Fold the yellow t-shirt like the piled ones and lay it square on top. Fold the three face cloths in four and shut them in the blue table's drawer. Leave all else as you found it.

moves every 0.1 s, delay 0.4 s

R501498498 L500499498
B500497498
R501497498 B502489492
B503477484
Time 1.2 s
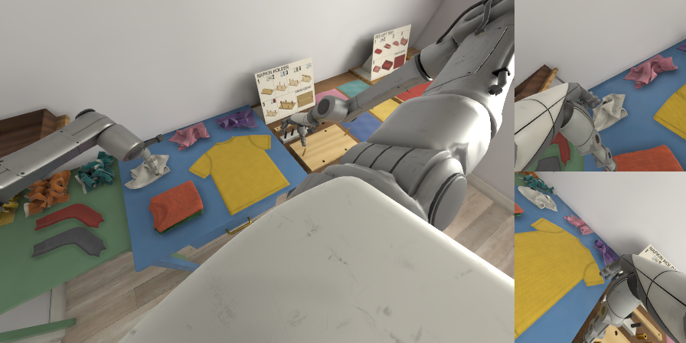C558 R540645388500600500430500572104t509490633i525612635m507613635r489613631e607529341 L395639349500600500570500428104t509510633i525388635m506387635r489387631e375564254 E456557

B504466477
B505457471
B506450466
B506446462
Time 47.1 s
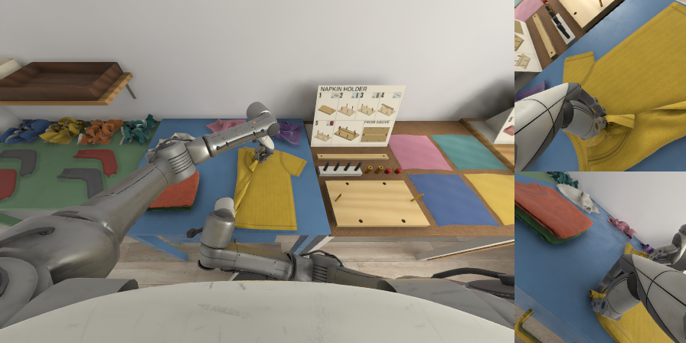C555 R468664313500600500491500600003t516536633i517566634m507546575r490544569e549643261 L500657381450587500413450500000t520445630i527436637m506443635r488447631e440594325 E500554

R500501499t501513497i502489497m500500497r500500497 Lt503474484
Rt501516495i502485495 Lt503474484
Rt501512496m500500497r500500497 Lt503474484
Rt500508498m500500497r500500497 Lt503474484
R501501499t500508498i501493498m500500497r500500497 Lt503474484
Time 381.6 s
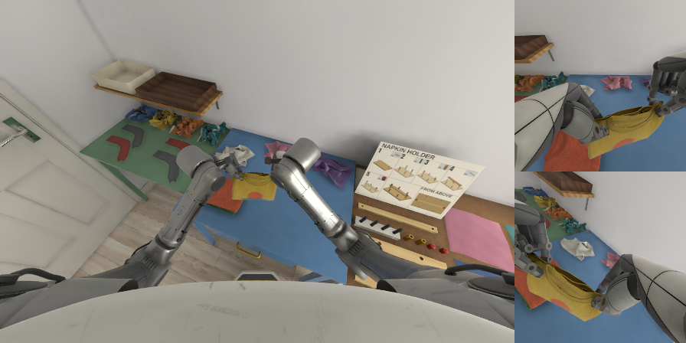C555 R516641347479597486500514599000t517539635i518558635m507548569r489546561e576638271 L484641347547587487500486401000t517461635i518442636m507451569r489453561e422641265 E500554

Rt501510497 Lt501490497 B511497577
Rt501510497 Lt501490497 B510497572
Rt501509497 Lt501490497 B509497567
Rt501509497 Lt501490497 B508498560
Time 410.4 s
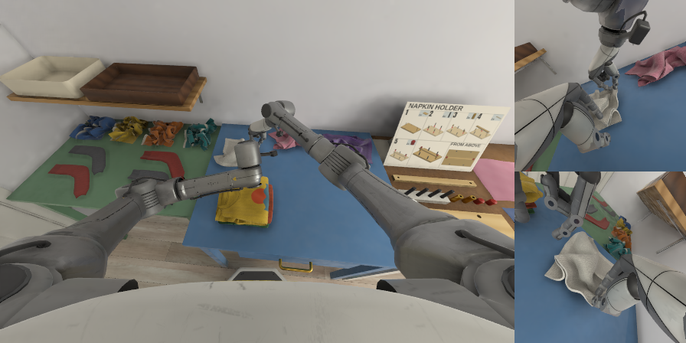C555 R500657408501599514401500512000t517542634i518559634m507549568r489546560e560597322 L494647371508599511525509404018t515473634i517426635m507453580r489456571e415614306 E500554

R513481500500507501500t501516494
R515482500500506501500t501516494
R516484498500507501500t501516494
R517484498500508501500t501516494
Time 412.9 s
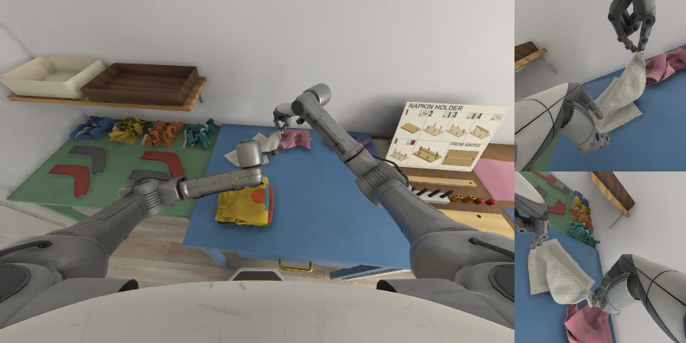C555 R527633408502599514419493558000t517542634i519559635m507549568r489546560e587604312 L496648372509599512530509405018t515473634i517426635m507453580r489456571e418614306 E500554

Rt501516494 L512508512502485495500e528500502
Rt501516494 L510510512501487496500
Rt501516494 L509512512499489497500
Rt501516494 L508515511498490497500
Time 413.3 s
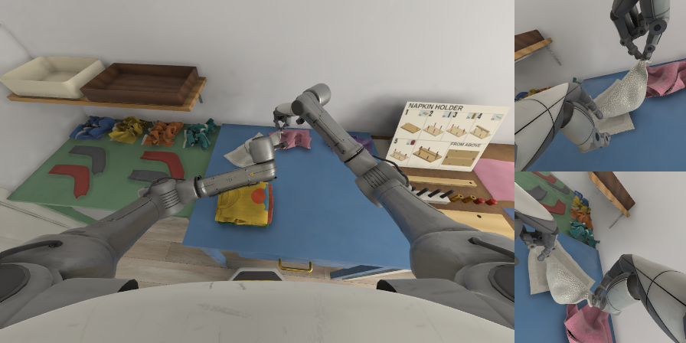C555 R527633408502599514419493558000t517542634i519559635m507549568r489546560e587604312 L503649379514598515548507412018t515473634i517426635m507453580r489456571e430616307 E500554

Rt501516494 L506517509499490497500
Rt501516494 L504519505499492498500
Rt501516494 L501520502
Rt501516494 L499517500
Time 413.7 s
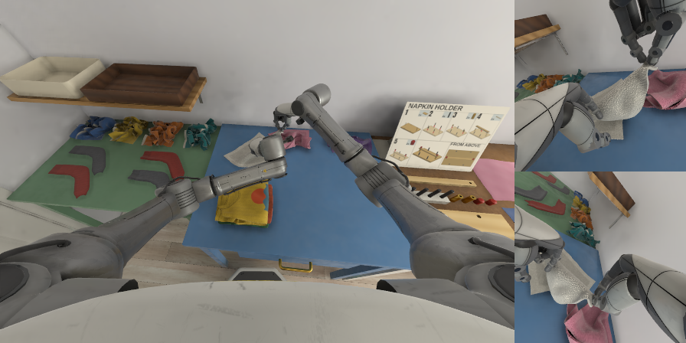C555 R527633408502599514419493558000t517542634i519559635m507549568r489546560e587604312 L507654384516597518564504423018t515473634i517426635m507453580r489456571e441617308 E500554

Rt501516494
Rt501516494 L499502498i499499500
Rt501516494 L499502498500499500500
Rt501516494
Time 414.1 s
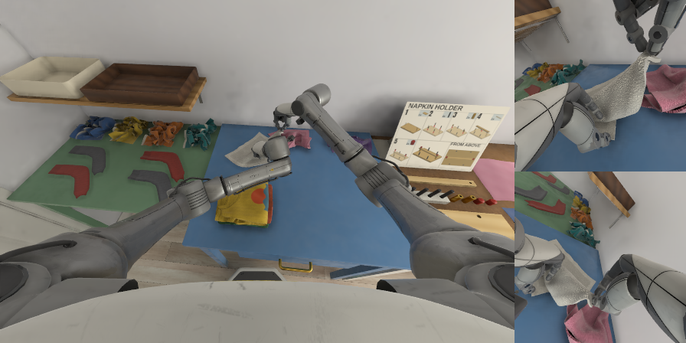C555 R527633408502599514419493558000t517542634i519559635m507549568r489546560e587604312 L510663387517597517572500431018t515473634i517426635m507453580r489456571e449617307 E500554

Rt501516494
Rt501516494 Li499498501
Rt501516494 L499500498
Rt501516494
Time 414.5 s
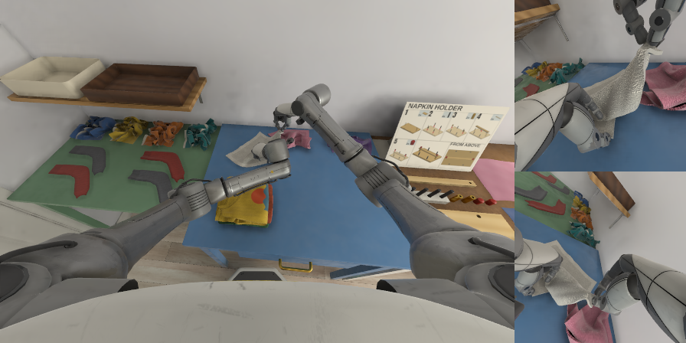C555 R527633408502599514419493558000t517543634i519559635m507549568r489546560e587604312 L510665388517597518572501431017t515473634i517426635m507453580r489456571e449618306 E500554

Rt501516494
Rt501516494 Li498498500
Rt501516494
Rt501516494 L498500499i499501500
Rt501516494 L498500500t500495499i501506499m500500499r500500499
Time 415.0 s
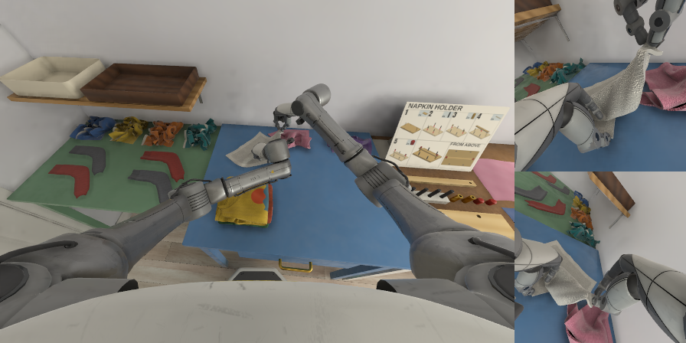C555 R527633408502599514419493558000t517543634i519559635m507549568r489546560e587604312 L510664388516597519573501431018t515473634i516426635m507453580r489456571e450618306 E500554

Rt501516494 L497500500t500499500i500501500m499500500r500501500
Rt501516494 L497500500r500500501
Rt501516494 L497500500t500497500i500504500r500500499
Rt501516494 L497500501t500501500i500499500r500499500
Rt501516494 L497500501t500497500i499502500
Rt501516494 L497500501t501497501i500502501r500500501
Rt501516494
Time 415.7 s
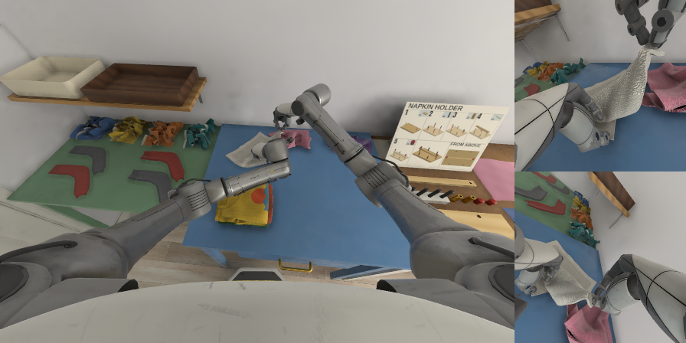C555 R527633408502599514419493558000t517543634i519559635m507549568r489546560e587604312 L509664388516597518573501431014t515471634i517429635m506453580r489457571e449617306 E500554

Rt501516494 L497500500t501496500i500502501
Rt501516494 L497500501t501495500i500503500
Rt501516494 L497500501t500494499i500504499r500500499
Rt501516494 L497500501t501488497i501510497m501500497r500500497
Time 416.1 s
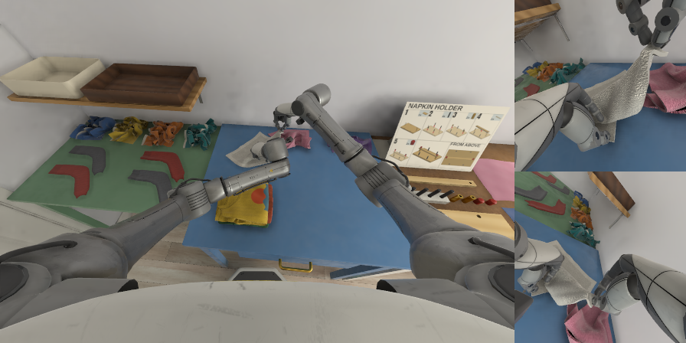C555 R527633408502599514419493558000t517543634i519559635m507549568r489546560e587604312 L508664389516597518573501431010t515469634i517433635m506453580r489456571e449617307 E500554

Rt501516494 Lt500499500i500499501m501500500r500501500
Rt501516494 L498500500t500499501i500500502m500500501r500500501
Rt501516494 Lt500500502i500499502
Rt501516494 Lt501497501i500502501
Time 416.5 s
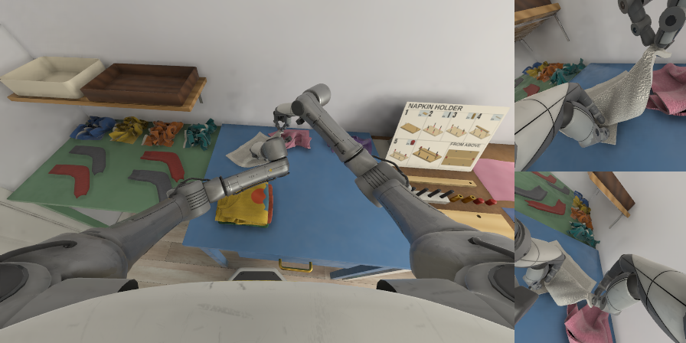C555 R527633408502599514419493558000t517543634i519559635m507549568r489546560e587604312 L508664390516597518573501431002t516463634i517438635m506453580r489456571e449617307 E500554

Rt501516494 Lt501495500i500503500
Rt501516494 Lt501494500i500503500
Rt501516494 L499501499t501493499i500504499
Rt501516494 Lt501492499i500503499
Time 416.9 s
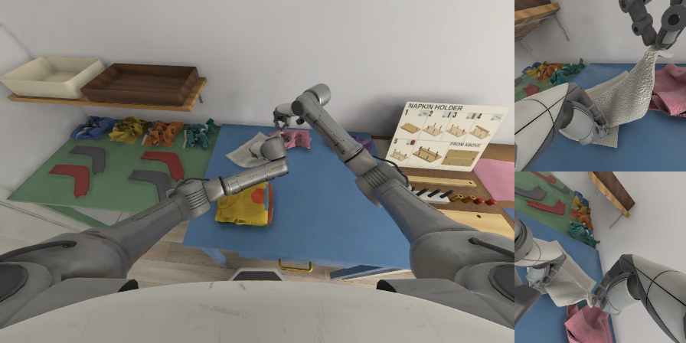C555 R527633408502599514419493558000t517543634i519559635m507549568r489546560e587604312 L507664390516597518573501431000t517460635i518443635m507453580r489457571e448617307 E500554

Rt501516494 Lt501490497i501506498m500500499r500500499
Rt501516494 Lt502485494i502513495m500500496r500500497
Rt501516494 Lt502479491i503519492
Rt501516494 Lt502479492m500500497r500500497
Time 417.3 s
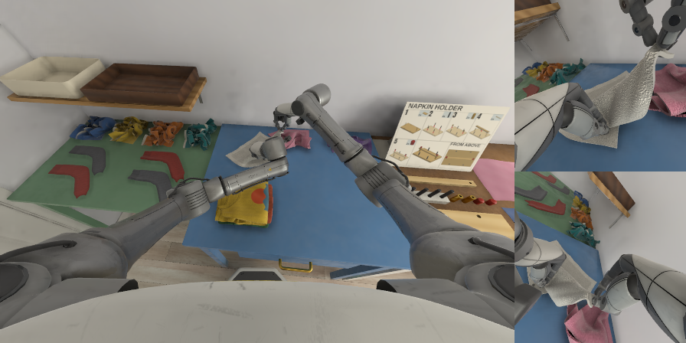C555 R527633408502599514419493558000t517543634i519559635m507549568r489546560e587604312 L507664390516597518573501431000t517457636i518445636m506453580r489456571e448617307 E500554

Rt501516494 Lt502480492m500500497r500500497
Rt501516494 Lt502480492m500500497r500500497
Rt501516494 Lt502480492i500518492m500500497r500500497
Rt501516494 L499499499500501500500t502480492m500500497r500499497
Rt501516494 L499493498500503500500t502480492m500500497r500499497
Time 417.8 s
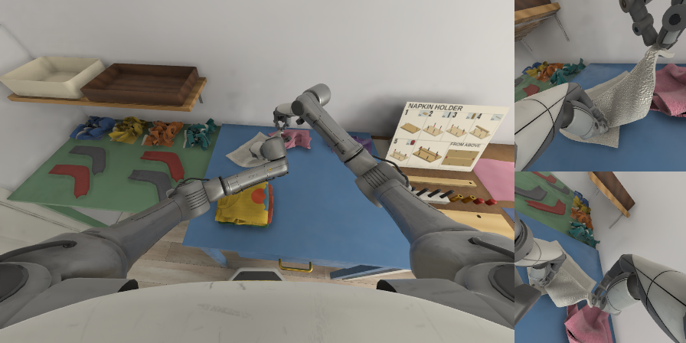C555 R527633408502599514419493558000t517543634i519559635m507549568r489546560e587604312 L507665390516597518573501431000t518455635i521445636m506453576r489456568e448617307 E500554

Rt501516494 L498487497500505500500t502480492m501500497r500499497
Rt501516494 L498484497500505500500t502480492m501500497r500499497
Rt501516494 L499483497500505501500t502480492m500499497
Rt501516494 L500483497500506501500t502480492r500499499
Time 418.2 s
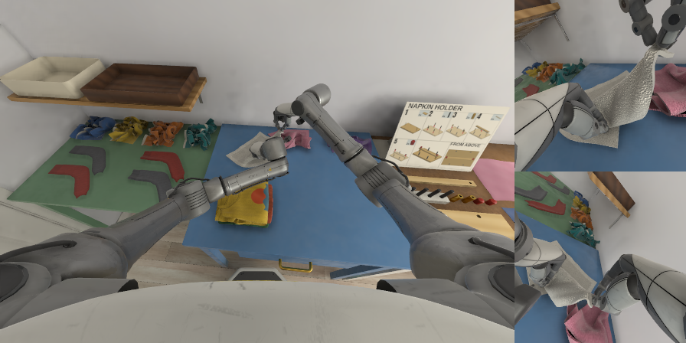C555 R527633408502599514419493558000t517543634i519559635m507549568r489546560e587604312 L507664390517597518572501431000t517455635i518445635m506452573r489456565e448617307 E500554

Rt501516494 L499484498501506500500t502480492r500499499
Rt501516494 L499490498t502480492
Rt501516494 L499497498500501500500t502480492
Rt501516494 Lt502490496i502508497m500499498r500499499
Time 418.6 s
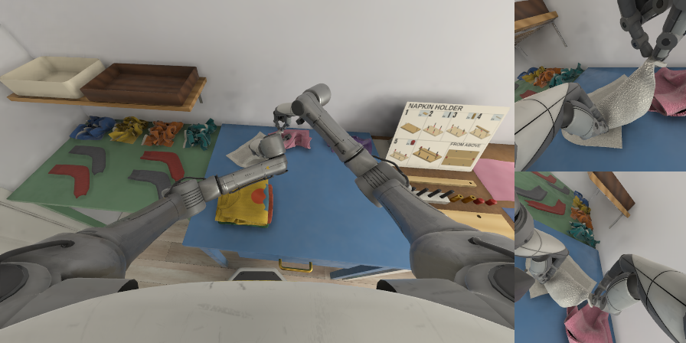C555 R527633408502599514419493558000t517543634i519559635m507549568r489546560e587604312 L507659389517597517567501426000t517455635i518445635m507452569r489455561e445617308 E500554

Rt501516494 Lt501496498i501502499m501500500r500500501
Rt501516494 Lt501496498m500501504r500501503
Rt501516494 Lt501495498i500504499r500502504
R498499503500498500500t501516494 L500498498500499500500t501497498i500502499m500501505r500502504
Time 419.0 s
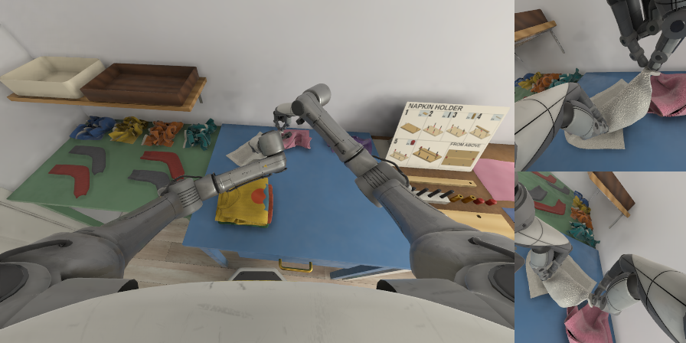C555 R527633408502599514419493558000t517543634i519559635m507549568r489546560e587604312 L507655388518597517563502423000t517455635i518445635m507451568r489454560e443616308 E500554

R496500508501496500500t501516494 L502497496500498500500t500500499i500499500m500501506r500501506
R495501512501495499500t501516494 L503497495500497500500t499505500i499493500m500501508r500502507
R494501512501495499500t501516494 L503498495500497500500t500501500i499493501m500500506r500501506
R494500512501496499500t501516494 L502498495500497500500t500502500i499495500m500500504
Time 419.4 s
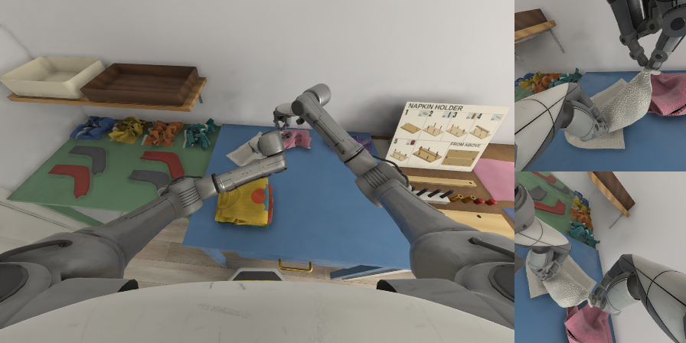C555 R527633408502599514419493558000t517543634i519559635m507549568r489546560e587604312 L507655388518597517563502423000t517456634i518443636m507452571r489455562e442616308 E500554

R494501511501496499500t501516494 L502497494500497500500i500498500
R495500512501495499500t501516494 L502497494500497499500t499504500i499496500
R495500512501495499500t501516494 L502497494499497499500t500501500i500499500
R495501512501495499500t501516494 L502498495499497500500t499504500i499496500
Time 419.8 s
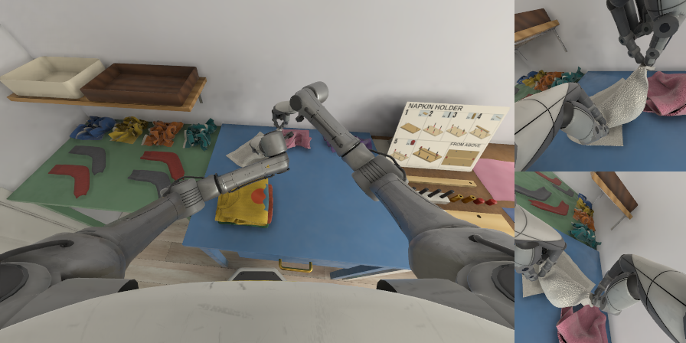C555 R526634412502599515415493553000t517543634i519559635m507549568r489546560e584601316 L508654387517597517566501425000t517460634i518440636m507453579r489457570e445616308 E500554

R494501511501495499500t501516494 L503498495500498500500t500501500i500499500e505497503
R495501512501495499500t501516494 L503497495500498500500t499503500i499496499
R495500511501496500500t501516494 L502497495500497500500t499506500i499494499
R496499507501497500500t501516494 L501498496t498509500i499491500
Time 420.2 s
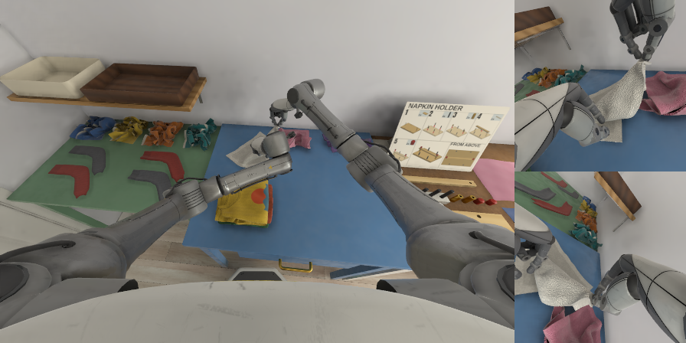C555 R524634418502599516412494547000t517543634i519559635m507549568r489546560e579596320 L509654385517597517570500428001t516462634i517437636m507453580r489457571e446617307 E500554

Rt501516494 Lt499508500i500492500
Rt501516494 Li500495500
Rt501516494
Rt501516494
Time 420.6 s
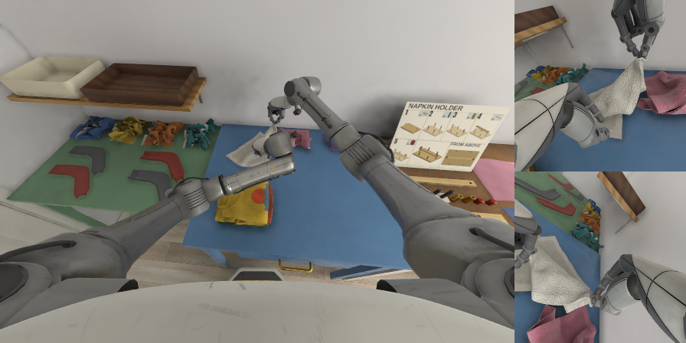C555 R522636424501599517409494540000t517543634i519559635m507549568r489546560e573590325 L511653383517597518572500431006t516465634i517434635m507453580r489457571e448617307 E500554

Rt501516494
Rt501516494 L500499499
Rt501516494 L503503501500499500500
Rt501516494 L507508503499497501500
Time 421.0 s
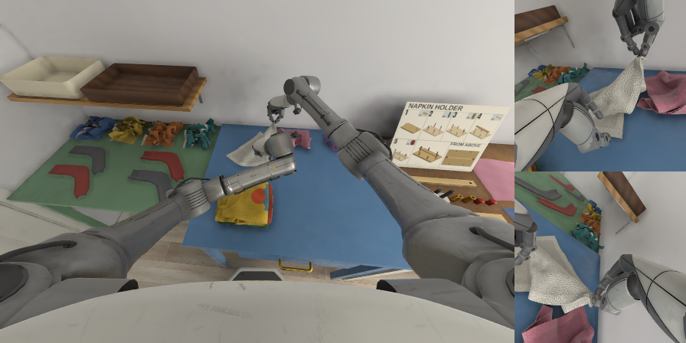C555 R521635424501598517408494539000t517543634i519560635m507549568r489546560e572589325 L511653383516597518573500431018t515473634i517426635m507453580r489457571e449617307 E500554

Rt501515494 L509511505498496501500
Rt501515494 L509512505499496501500
Rt501516494 L506513505499497500500
Rt501515494 L501514505499498500500
Rt501515494 L496515504
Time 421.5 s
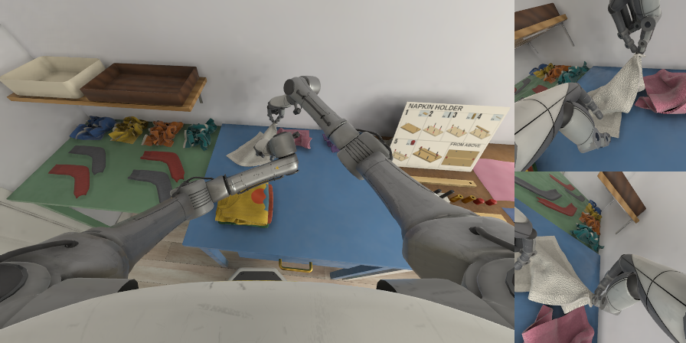C555 R521635424501598517408494539000t517543634i519560635m507549568r489546560e572589325 L513655384515597517574500433018t515473634i517426635m507453580r489457571e452616307 E500554

Rt501515494 L493514503
Rt501515494 L494509502
Rt501515494
Rt501515494
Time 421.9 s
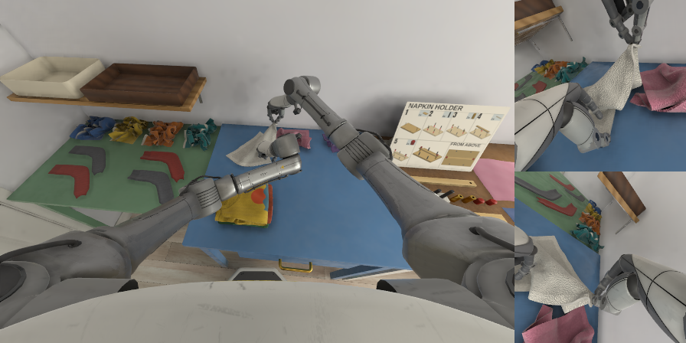C555 R521635424501598517408494539000t517543634i519560635m507549568r489546560e572589325 L515662387514598515577499436018t515473634i517426635m507453580r489457571e458615307 E500554

Rt501515494
Rt501516494
Rt501516494
Rt501515494
Rt501515494 L498499499i499500501
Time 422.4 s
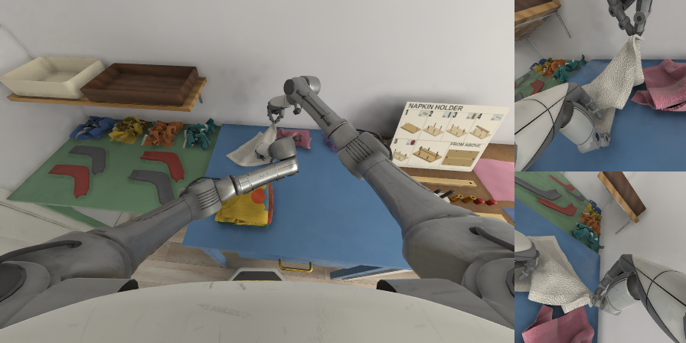C555 R521635424501598517408494539000t517543634i519560635m507549568r489546560e572589325 L513665388514598516577499436018t515473634i517426635m507453580r489457571e457615307 E500554

Rt501515494
Rt501516494
Rt501516494
Rt501515494 Li500499500
Rt501515494
Rt501515494 Li500499499
Rt501515494 L499500499
Rt501516494
Rt501516494 L500500499
Rt501515494
Rt501515494 L499500499t501498500i500501500
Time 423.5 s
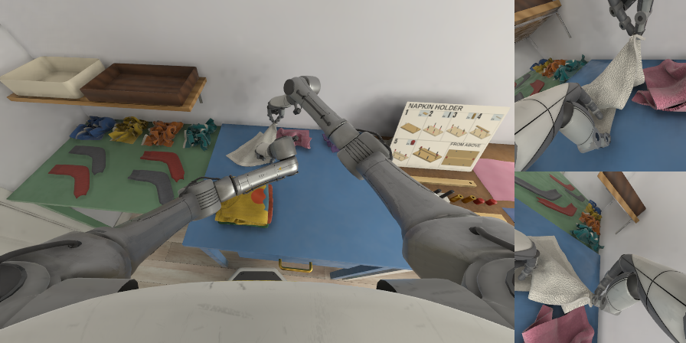C555 R521635424501598517408494539000t517543634i519560635m507549568r489546560e572589325 L513665388514598516577499436018t515473634i516426636m507453580r489457571e457615307 E500554

Rt501515494 L498500499t500497500
Rt501516494 L497500500t501490498i501508499m500500498r500500498
Rt501516494 Lt501485496i502514497m500500496r500500497
Rt501515494 L498500501t501484496i502516496r500500497
Rt501515494 L498500501t500488497m500500496r500500497
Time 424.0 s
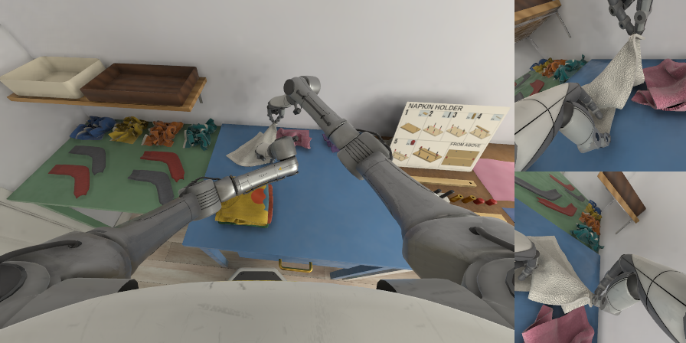C555 R521635424501598517408494539000t517543634i519560635m507549568r489546560e572589325 L513665388514598516577499436018t515473634i516426635m507453580r489457571e457616307 E500554

Rt501515494 L497499500t500493498i501506498m500500497r500500497
Rt501516494 L497499500t500494499i501506499m500500497r500500497
Rt501516494 L497500500t500494498m500500497r500499497
Rt501515494 L498500501t500493498i501507498m500500497r500499497
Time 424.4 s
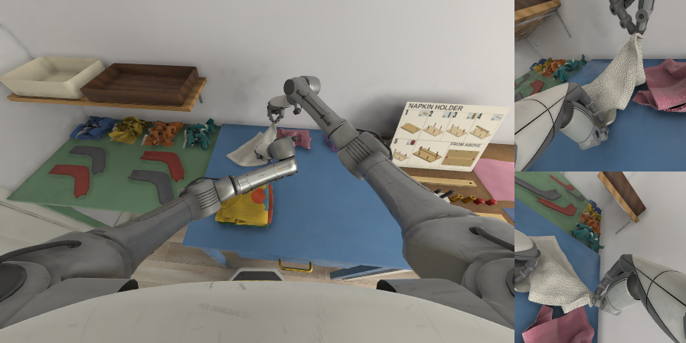C555 R521636424501598517408494539000t517543634i519560635m507549568r489546560e572589325 L512666388514598516577499436000t517459631i518438632m507453577r489457568e457616307 E500554

Rt501515494 L497500501t500492497i501508497m500500497r500499497
Rt501515494 Lt500491497m500500497r500499497
Rt501516494 L497500500t500491497m500499497
Rt501516494 L497501500t500491497r500499499
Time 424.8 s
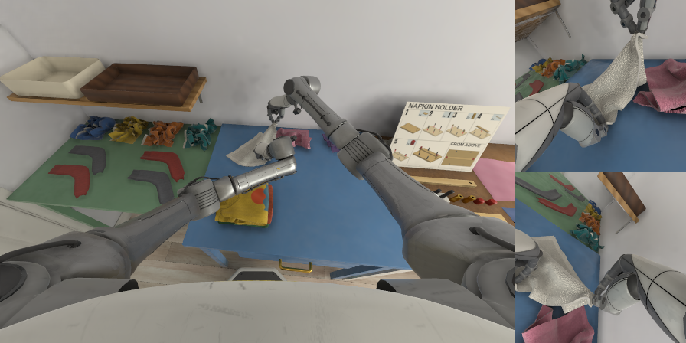C555 R521635424501598517408494539000t517543634i519560635m507549568r489546560e572589325 L512666389514598516577499436000t518457631i518441633m507453573r489456565e457616307 E500554

Rt501515494 Lt500491497i501508497r500498499
Rt501515494 Lt500491497m500499499
Rt501515494 Lt500491497
Rt501516494 Lt500490497
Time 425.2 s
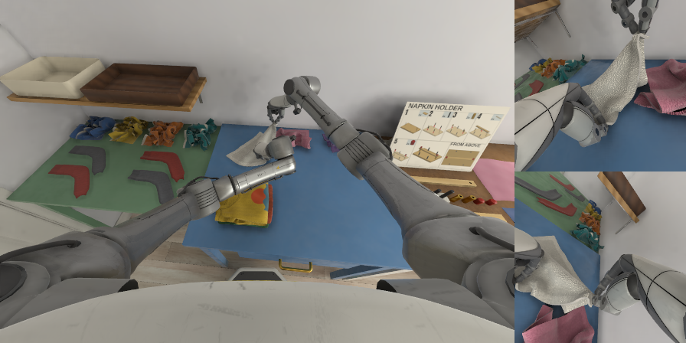C555 R521636424501598517408494539000t517543634i519560635m507549568r489546560e572589325 L511666389514598516577499436000t518457632i518441633m507453569r489455561e456615307 E500554

Rt501516494 Lt500490497
Rt501515494 Lt500490497
Rt501515494 Lt500490496i501508497
Rt501515494 Lt500490496
Rt501516494 Lt500490496
Rt501516494 Lt500490496
Rt501515494 Lt500490496
Rt501515494 L499498499500501500500t500490496
Rt501515494 L499492497501503500500t500490496
Rt501516494 L499487496502505500500t500490496
Rt501516494 L499484496502506499500t500492498i501507498
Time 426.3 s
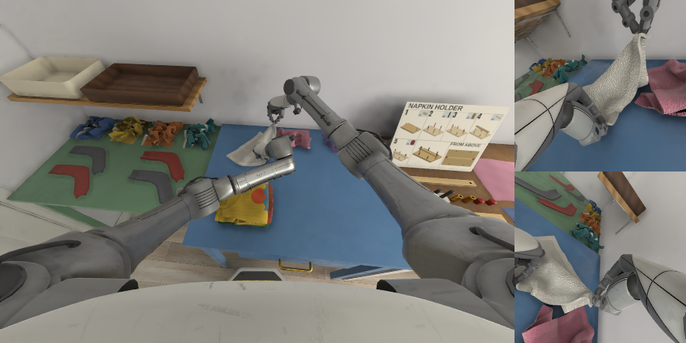C555 R521635425501598517408494539000t517543634i519560635m507549568r489546560e572589325 L511666390514598516577499436000t518456632i518442632m507451568r489453560e456615307 E500554

R499498498t501515494 L498483496501506499500t500492498
Rt501515494 L499483496501506499500t500492497
Rt501515494 L499486497501505500500t499505502i499494502m499502513r500504511
Rt501516494 L499493497501503500500t499502502i499497502
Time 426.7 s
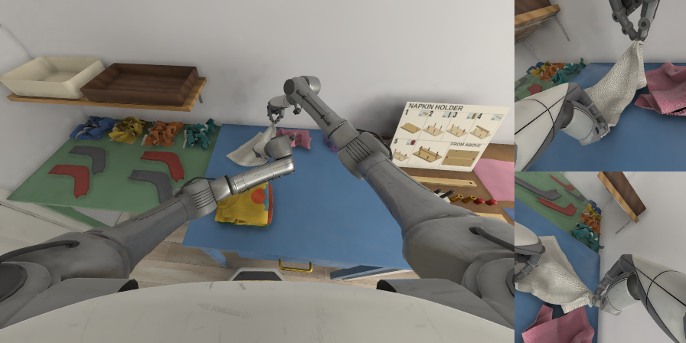C555 R521636424501598517408494539000t517543634i519560635m507549568r489546560e572589325 L511663389515598517574501432000t518454631i518443632m507451568r489453560e454616307 E500554

Rt501516494
Rt501515494 Lt500498501i500501501m500499503r500500503
Rt501515494 Lt500497501i500503501
Rt501515494 Lt499504500i500499500
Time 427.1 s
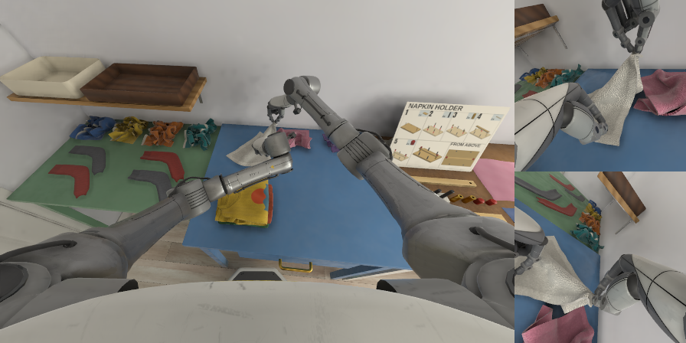C555 R521635424501598517408494539000t517543634i519560635m507549568r489546560e572589325 L510657388517597517568501427000t518456633i518440634m507453574r489456565e449617307 E500554

Rt501516494 L500500500500498501500i500499500
Rt501516494 L500500500500497501500
Rt501515494 L500500500499497501500t499505500i499496500
Rt501515494 L500501500499497501500i500497500
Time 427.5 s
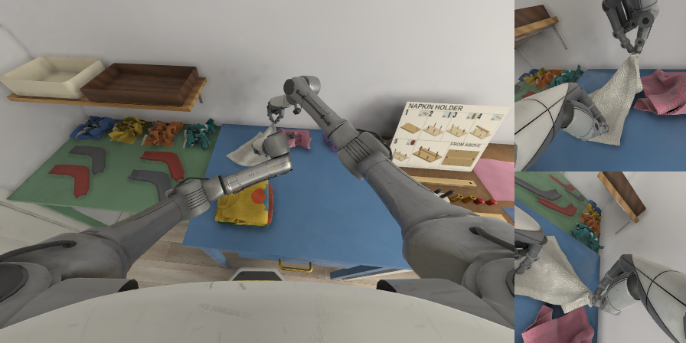C555 R521635424501598517408494539000t517543634i519560635m507549568r489546560e572589325 L510657388517597517568501427000t517455635i517440636m507453580r489457571e448617307 E500554

Rt501515494 L501501500500498501500t499505500i499495500
Rt501516494 L500501501500498501500t500502500i500498500
Rt501516494 L500501501500497501500t499504500i499495500
Rt501515494 L500501500500497501500t500502500i500498500
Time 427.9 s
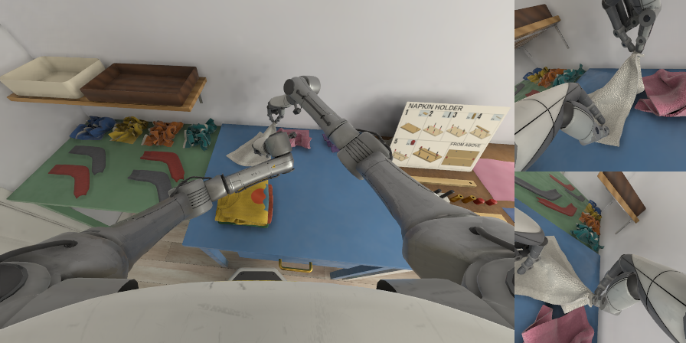C555 R521635424501598517408494539000t517543634i519560635m507549568r489546560e572589325 L510657388515597517571502429000t517461634i517438636m507453580r489457571e450616307 E500554

Rt501515494 L500501500500497502500t499505500i499495500
Rt501515494 L500500500t500502500i500498500
Rt501516494 L500501500499497501500t499504500i499495500
Rt501516494 L499501499499497501500t500501500i500498500
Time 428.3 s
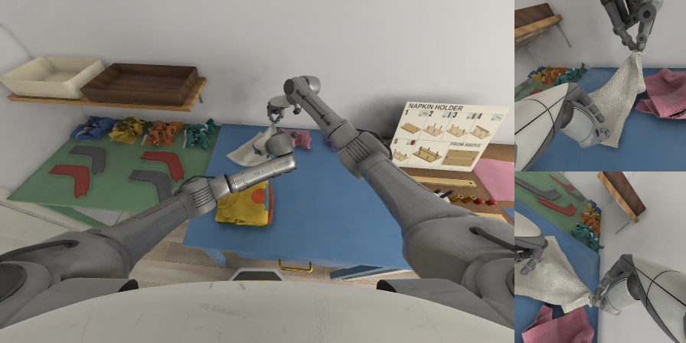C555 R521635424501598517408494539000t517543634i519560635m507549568r489546560e572589325 L511658389512598517573503432006t516465634i517434635m507453580r489457571e453615308 E500554

Rt501515494 L500501499499497501500t499504500i499495500
Rt501515494 L500502500500498501500t500502500i500498500
Rt501515494 L499504500500498501500t499505500i500495500
Rt501516494 L498508500t499506500i500494500
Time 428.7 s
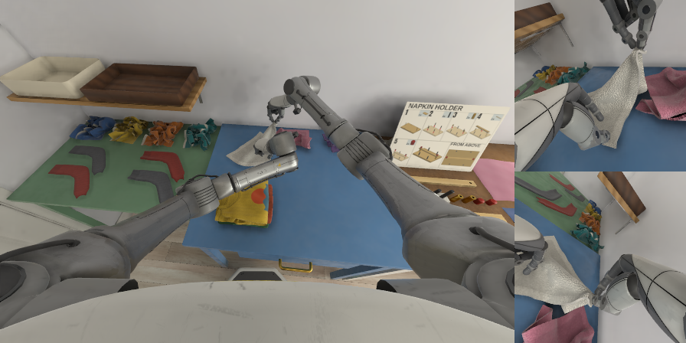C555 R521635424501598517408494539000t517543634i519560635m507549568r489546560e572589325 L511659389510598517576503435012t515469634i516430635m507453580r489457571e456614308 E500554

Rt501516494 L498513500e503497502
Rt501515494 L498512500e501497503
Rt501515494 L498505500e501497503
Rt501515494 Le501498502
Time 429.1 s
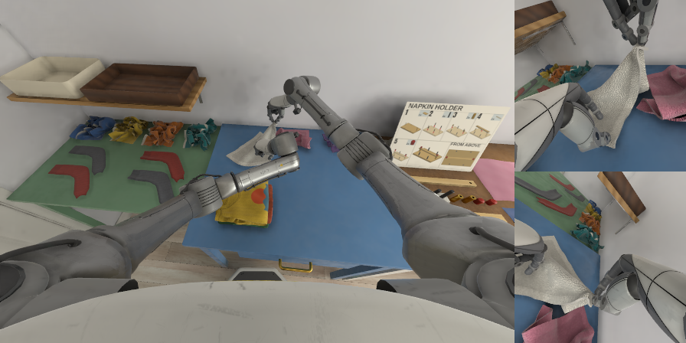C555 R521635424501598517408494539000t517543634i519560635m507549568r489546560e572589325 L511661390508598516578504437018t515473634i517426635m507453580r489457571e458614308 E500554

Rt501516494
Rt501516494
Rt501515494
Rt501515494 L499500499
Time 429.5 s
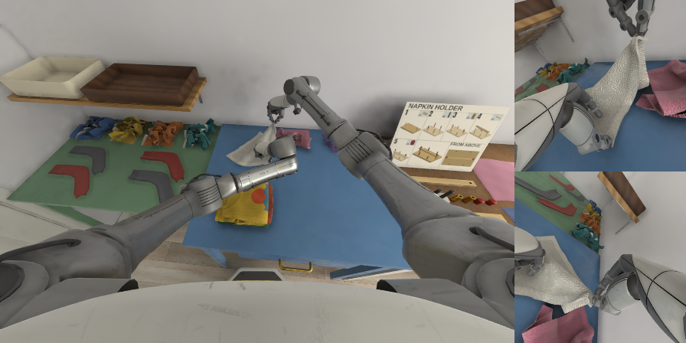C555 R521636424501598517408494539000t517543634i519560635m507549568r489546560e572589325 L510665390508598516578504438024t514477634i516422635m507453580r489457571e458614308 E500554

Rt501515494 L499501499t500500499
Rt501516494
Rt501516494 L499501499
Rt501515494 L499502499
Rt501515494
Rt501515494 Lt500500501
Rt501516494
Rt501516494 L499502499t500499501i500501500
Rt501515494 Lt500497500i500505500
Rt501515494 L498502500t501489498i501513498m500500497r500499497
Rt501515494 L497502500t501481496i502519495r500500497
Rt501516494 L496502501t502479495i503519494m500500496r500500497
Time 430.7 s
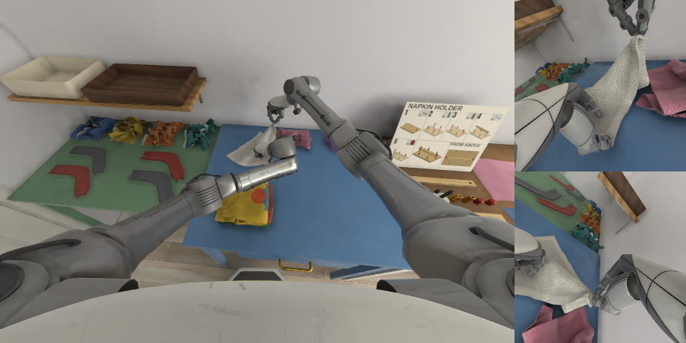C555 R521636425501598517408494539000t517543634i519560635m507549568r489546560e572589326 L510665390508598516578504438024t514477634i516422635m507453580r489457571e458613308 E500554

Rt501516494 Lt500487497i501511497m500500497r500500497
Rt501515494 L498500500t499496499i500503500m500500497r500500497
Rt501515494 L498500500t499500500i500500501m500500497r500500497
Rt501515494 L498501500t499501501i500498501m500500497r500499497
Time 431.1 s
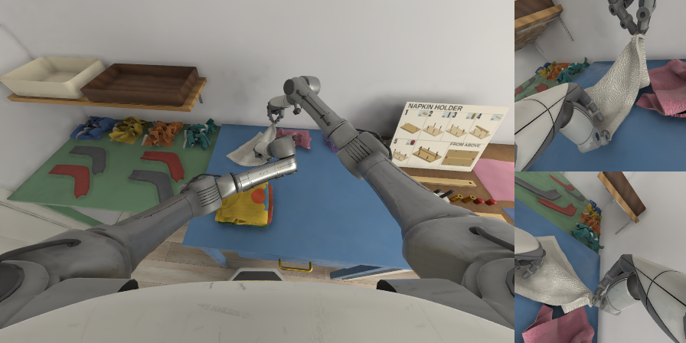C555 R521636425501598517408494539000t517543634i519560635m507549568r489546560e572589326 L510666390508598516578504438004t516465632i518437632m507453578r489456569e458613308 E500554

Rt501516494 L497501500t499503502i499496502m500500497r500499497
Rt501516494 L497501500t499501501i499499501m500500497r500499497
Rt501515494 L497502501t499500501m500500497
Rt501515494 Lt499496499i500504499m500499497r500499498
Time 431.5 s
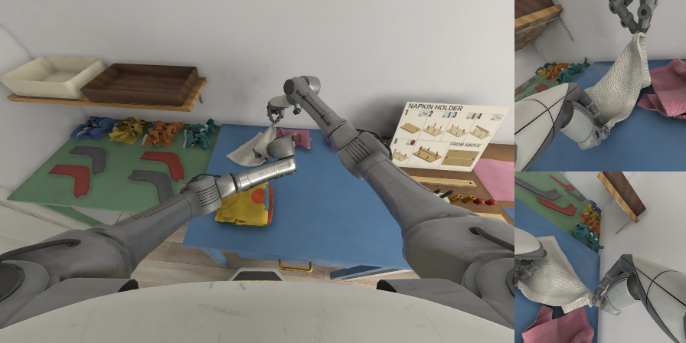C555 R521635425501598517408494539000t517543634i519560635m507549568r489546560e572589325 L509666391508598516578504438000t517460631i518441632m507453574r489456565e458614308 E500554

Rt501515494 L497502500t499496499
Rt501516494 L496502501t500493498i501506498r500499499
Rt501516494 Lt500491497i501508497
Rt501515494 L497502500t501489496i502510496m500500499r500499500
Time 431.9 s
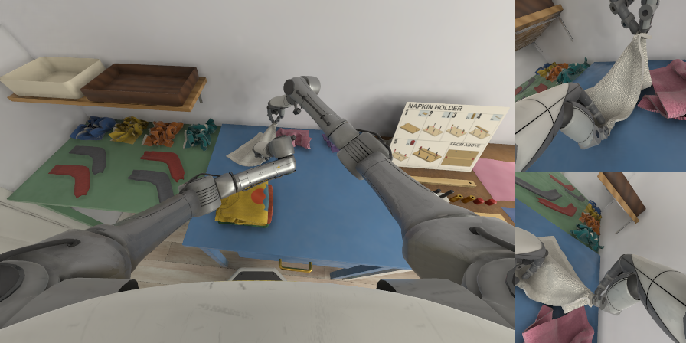C555 R521635425501598517408494539000t517543634i519560635m507549568r489546560e572589326 L509666391508598516578504437000t517461632i518440633m507453570r489455562e458613309 E500554

Rt501515494 L497502500t501488496
Rt501515494 L496502500t501488496i502511496
Rt501516494 L496502501t501488496
Rt501516494 Lt501488496r500500499
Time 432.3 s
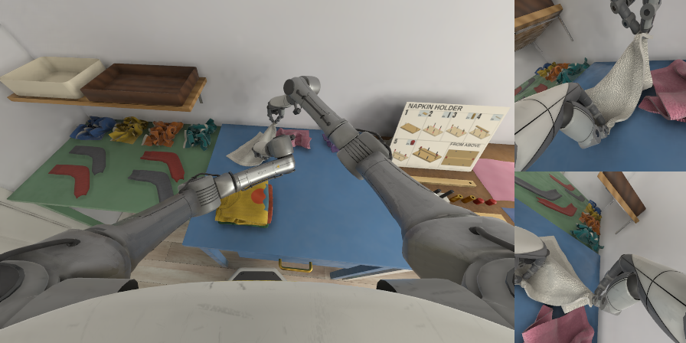C555 R521636425501598517408494539000t517543634i519560635m507549568r489546560e572589326 L508666392508598516578504437000t517459632i518442633m507452569r489454561e457613309 E500554

Rt501515494 L497502500t501487496i502512496
Rt501515494 L497502500t501487496
Rt501515494 L497502500t501487496i502512495
Rt501516494 Lt501486495i502513494
